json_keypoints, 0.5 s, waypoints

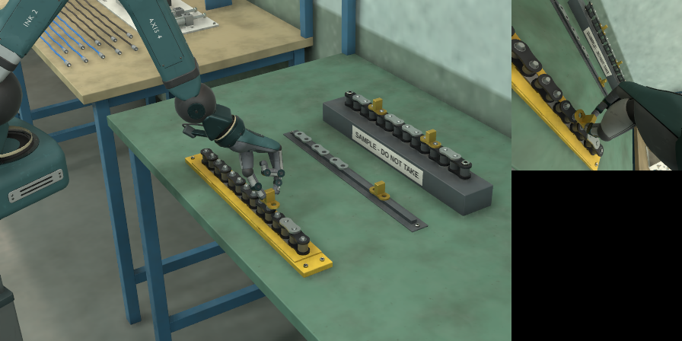R 434 -314 94, -8 -32 -94, 96 -28 1, 7, tips 15 31 124, 15 61 126, 7 44 64. Base. Camera -571 -1299 950, 61 62 -50, 69 -72 -5
{"arm": {"points": [443.7, -276.1, 206.8, 420.6, -310.6, 93.4, 446.7, -318.2, 93.6], "thumb": [15.3, 30.5, 124.3], "index": [15.4, 61.1, 125.5], "middle": [6.7, 44.5, 63.8]}, "base": [0.0, 0.0, 0.000]}

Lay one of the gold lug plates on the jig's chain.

{"arm": {"points": [443.4, -275.5, 199.1, 423.0, -311.0, 85.9, 442.2, -316.7, 85.9], "thumb": [15.8, 38.0, 122.9], "index": [16.2, 54.0, 123.5], "middle": [6.7, 44.5, 63.7]}, "base": [-0.1, 0.0, 0.000]}
